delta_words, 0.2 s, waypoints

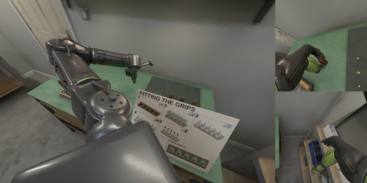R 521 111 -58, 0 100 0, 91 0 41, 96, tips 15 -12 123, 21 106 124, 4 106 125, -13 107 122, -28 104 102. L -26 463 565, 1 100 1, 24 0 -97, 12, tips 15 -33 124, 25 -61 126, 6 -59 125, -10 -42 56, -22 -42 51. Base. Head 66 46. Camera 616, 0 72 69, 100 0 0

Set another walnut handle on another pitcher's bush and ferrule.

R right 0 L left 58 up 4 near 5 tipnear 1 ccw 12 close 12t503484494i498510497m500507497r499500500l501501501 B500500500 E499500
